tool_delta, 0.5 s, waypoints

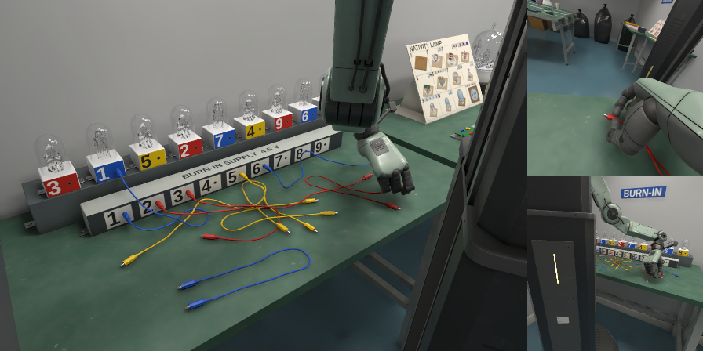R 352 531 823, 35 93 7, 21 0 -98, 0, tips 23 43 127, 27 67 130, 8 54 75, -13 52 67. Base. Camera 554, 0 51 86, 100 0 0

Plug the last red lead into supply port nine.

R498452462519498450500t503518491i501483489m500500500r500500500 B500500500
